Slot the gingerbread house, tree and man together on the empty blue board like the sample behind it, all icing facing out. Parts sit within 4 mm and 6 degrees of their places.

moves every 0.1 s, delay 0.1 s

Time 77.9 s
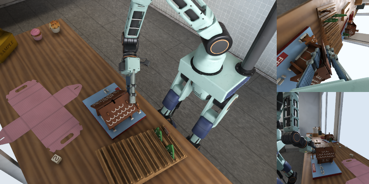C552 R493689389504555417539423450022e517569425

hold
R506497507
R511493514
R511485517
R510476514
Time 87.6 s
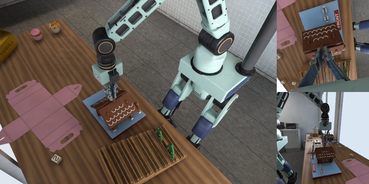C552 R473674382500600500578500563010e543554405

hold
hold
hold
R500491500
R503481499
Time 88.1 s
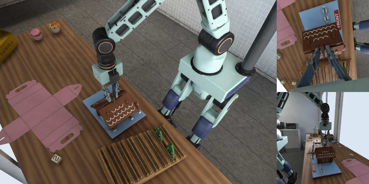C552 R474674382500600500578500563022e543554405

R513477493500501500500
R525481486500502500500
R538494478501504500500
R548506472501505500500
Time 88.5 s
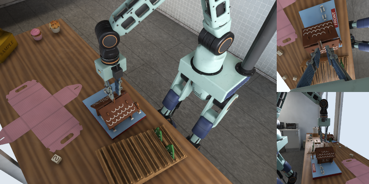C552 R481665378500600500579500561022e553549407

R551514471500505500500
R552517471500505499500
R552520471500505499500
R550523471500504499500
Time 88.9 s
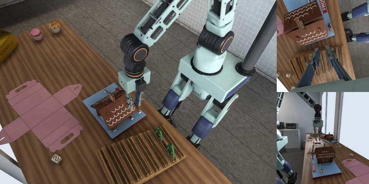C552 R504671365500600501584500555022e561547406

R545527475500504499500
R540530478500504499500
R526527486
R513522493499501500500
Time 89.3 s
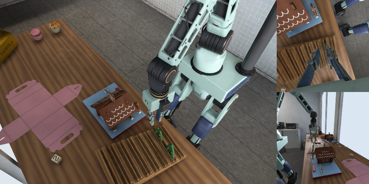C552 R522683355500600502587499550022e562549399

R503512498
R501504499
hold
hold
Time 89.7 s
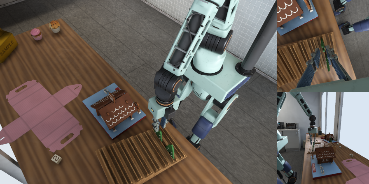C552 R524688354500600501587500549022e561550397

R499504500500501499500
R500510500
R500517499
R500520500
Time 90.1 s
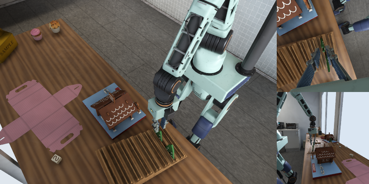C552 R524691354501600501587499548022e559552394

R500517500
R500511500
R500506500
R500502500
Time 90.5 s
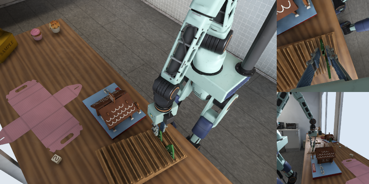C552 R524697354501600501588499548022e556554390

hold
hold
R500500500500500500485
hold
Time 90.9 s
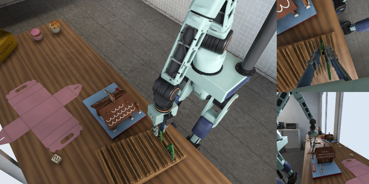C552 R524697354501600501587499548022e556554390

hold
hold
hold
hold
R500500500500500500497
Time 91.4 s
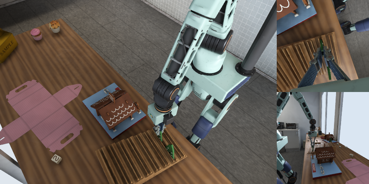C552 R524697354501600501588499548007e556554390

hold
hold
hold
hold
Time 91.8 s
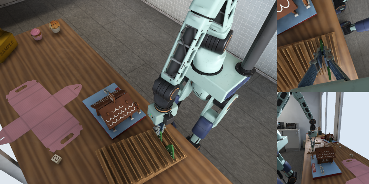C552 R524697354501600501588499548006e556554390

R500490501
R499477501
R497463504
R492453508500499500500
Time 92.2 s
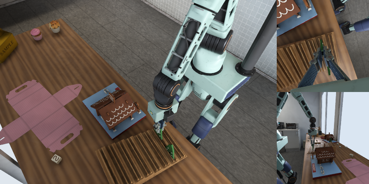C552 R523688355501600501587499548006e560550397

R484451516500498500500
R475454525500498500500
R467465533500497500500
R460474539501497500500
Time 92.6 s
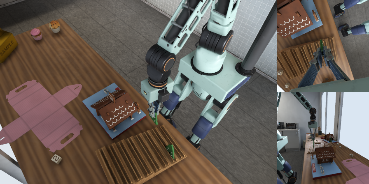C552 R514669365500600500586500551006e566545410

R456484543501497500500
R456490544501496500500
R456493544501496500500
R456494544501497500500
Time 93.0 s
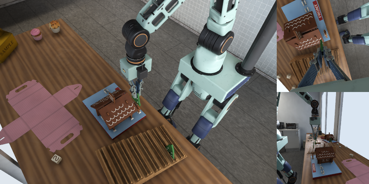C552 R494663383501600500583499556006e562546413

R457495543500497500500
R456496544500496501500
R457503543501496501500
R459514541501497501500
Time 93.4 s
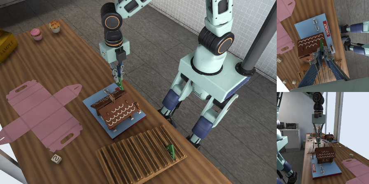C552 R475662402501600500580499560006e551549413

R466531534501497501500
R473544526500498501500
R484552515500499501500
R492554507
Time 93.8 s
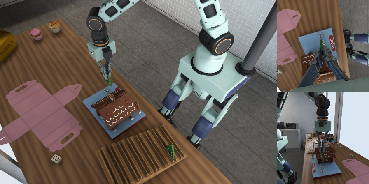C552 R463680414501600500578499563006e534557411

R498542501
R500527499
R501513498
hold
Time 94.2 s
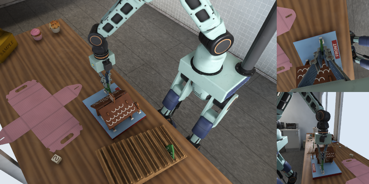C552 R463693414501600500578499563006e527563410

hold
hold
R500500500
R499502500500499499500
R499505500
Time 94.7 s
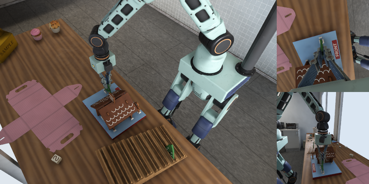C552 R463693414501600500578500563006e526563410

R499506500501500499500
R499505500
R500505499
R500506500
